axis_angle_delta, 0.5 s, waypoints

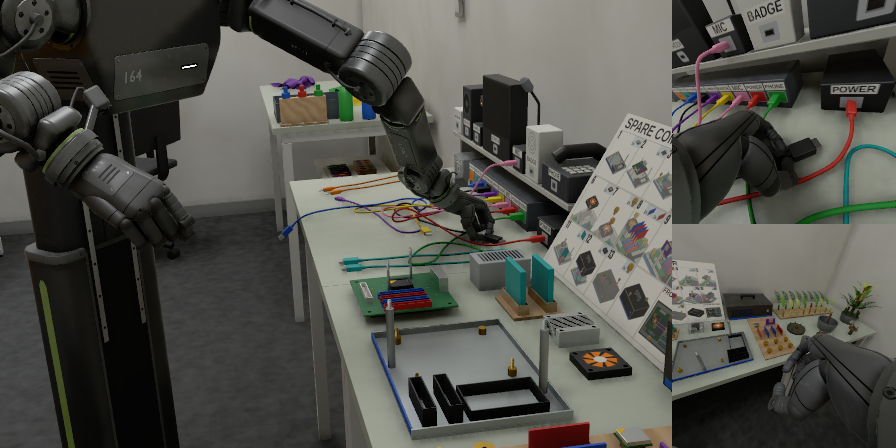R 423 -301 262, 4 50 -87, 100 -9 0, 8, tips 15 25 91, 15 55 92, 5 36 62, -8 34 56, -18 33 50. L 420 526 2, 42 -6 -91, -13 -99 1, 3, tips 14 -27 91, 15 -48 92, 5 -37 63, -9 -34 55, -18 -33 50. Base. Camera 1022 -859 519, -54 78 -30, 83 55 -6

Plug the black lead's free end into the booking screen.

right position: 0.0 0.0 0.0; gripper: 0.8; index: 0.0 0.0 0.0; middle: 0.0 0.0 0.0; ring: 0.0 0.0 0.0; little: 0.1 -0.1 0.0
left position: -0.3 0.0 4.1; rotation: 0.03 -0.90 0.44 2.1; gripper: 0.0; thumb: 0.1 -0.7 0.0; index: 0.2 0.9 -0.1; middle: 0.0 0.0 0.0; ring: 0.0 0.0 0.0; little: 0.0 0.0 0.0
base: 0.0 0.0 0.0
